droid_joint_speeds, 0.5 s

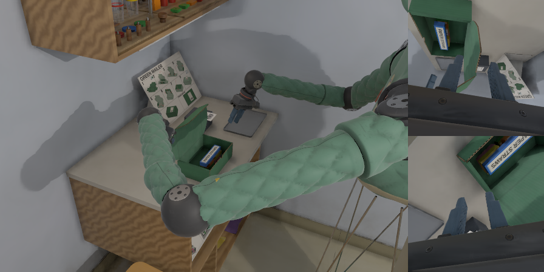R joints 25 43 -31 114 51 -84 64, 722 -242 175, 30 27 -92, 34 87 36, 30. L joints 68 44 -80 93 97 -52 -51, 851 112 239, 13 -62 -77, 99 3 15, 40. Torso joints 852. Base. Camera 150 1107 1048, 40 -74 -55, -88 -48 1

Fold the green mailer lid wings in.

[0.23, 0.16, -0.07, -0.35, 0.80, 0.27, -1.96, 0.63, -0.08, -0.18, 0.03, -0.32, 0.26, -0.23, -0.10, 0.63, -0.002, 0.000, 0.000, 0.002]
